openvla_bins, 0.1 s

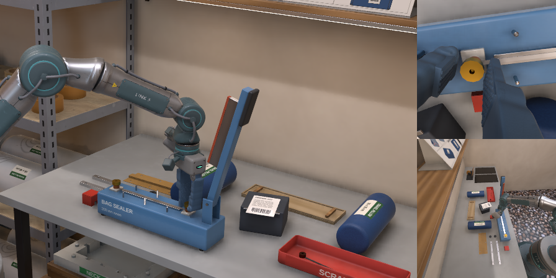R -61 170 1739, -4 94 34, -56 -30 77, 32. Base. Camera 854, 4 -94 -34

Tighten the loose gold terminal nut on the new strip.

127 128 126 130 87 114 91 128 128 128
